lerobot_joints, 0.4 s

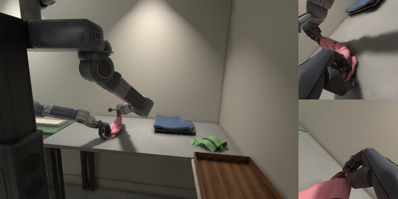R joints 33 52 -88 57 -58 -1 114, 693 -84 867, 51 28 -82, 72 39 58, 0, tips 16 50 120, 23 59 126, 4 56 124, -12 52 122, -27 55 109. L joints 17 38 -102 89 -11 -63 77, 421 -87 797, 19 -8 -98, -91 35 -21, 22, tips 16 -31 123, 21 -67 125, 4 -69 125, -13 -71 122, -28 -73 110. Torso joints 620. Base. Camera -523 -504 1259, 97 14 -21, 15 -99 2
{"right_j1.pos": 32.6, "right_j2.pos": 51.8, "right_j3.pos": -87.9, "right_j4.pos": 57.1, "right_j5.pos": -57.6, "right_j6.pos": -1.1, "right_j7.pos": 113.8, "right_grip.pos": 0, "right_thumb_x.pos": 16.1, "right_thumb_y.pos": 50.3, "right_thumb_z.pos": 119.8, "right_index_x.pos": 23.3, "right_index_y.pos": 59.3, "right_index_z.pos": 125.6, "right_middle_x.pos": 3.8, "right_middle_y.pos": 55.8, "right_middle_z.pos": 124.0, "right_ring_x.pos": -12.4, "right_ring_y.pos": 52.4, "right_ring_z.pos": 121.8, "right_little_x.pos": -27.2, "right_little_y.pos": 54.8, "right_little_z.pos": 109.4, "left_j1.pos": 16.5, "left_j2.pos": 37.6, "left_j3.pos": -102.4, "left_j4.pos": 88.7, "left_j5.pos": -11.3, "left_j6.pos": -62.6, "left_j7.pos": 77.4, "left_grip.pos": 23, "left_thumb_x.pos": 16.0, "left_thumb_y.pos": -31.0, "left_thumb_z.pos": 122.5, "left_index_x.pos": 20.9, "left_index_y.pos": -66.8, "left_index_z.pos": 124.6, "left_middle_x.pos": 4.3, "left_middle_y.pos": -69.2, "left_middle_z.pos": 124.6, "left_ring_x.pos": -12.9, "left_ring_y.pos": -71.3, "left_ring_z.pos": 121.7, "left_little_x.pos": -27.8, "left_little_y.pos": -73.4, "left_little_z.pos": 109.6, "t1.pos": 620.3, "forward.pos": 0.0, "left.pos": 0.0, "turn_left.pos": 0.0}

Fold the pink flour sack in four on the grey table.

{"right_j1.pos": 32.6, "right_j2.pos": 51.8, "right_j3.pos": -87.9, "right_j4.pos": 57.1, "right_j5.pos": -57.7, "right_j6.pos": -1.1, "right_j7.pos": 113.8, "right_grip.pos": 0, "right_thumb_x.pos": 19.4, "right_thumb_y.pos": 72.8, "right_thumb_z.pos": 106.2, "right_index_x.pos": 19.9, "right_index_y.pos": 38.6, "right_index_z.pos": 116.4, "right_middle_x.pos": 4.5, "right_middle_y.pos": 47.8, "right_middle_z.pos": 120.2, "right_ring_x.pos": -12.4, "right_ring_y.pos": 52.3, "right_ring_z.pos": 121.8, "right_little_x.pos": -27.1, "right_little_y.pos": 54.8, "right_little_z.pos": 109.4, "left_j1.pos": 16.6, "left_j2.pos": 37.6, "left_j3.pos": -102.5, "left_j4.pos": 88.7, "left_j5.pos": -11.4, "left_j6.pos": -62.6, "left_j7.pos": 77.4, "left_grip.pos": 28, "left_thumb_x.pos": 15.4, "left_thumb_y.pos": -28.1, "left_thumb_z.pos": 123.5, "left_index_x.pos": 20.9, "left_index_y.pos": -68.4, "left_index_z.pos": 125.0, "left_middle_x.pos": 4.3, "left_middle_y.pos": -69.6, "left_middle_z.pos": 125.3, "left_ring_x.pos": -12.9, "left_ring_y.pos": -66.3, "left_ring_z.pos": 121.7, "left_little_x.pos": -27.8, "left_little_y.pos": -67.4, "left_little_z.pos": 109.6, "t1.pos": 620.4, "forward.pos": 0.0, "left.pos": 0.0, "turn_left.pos": 0.0}
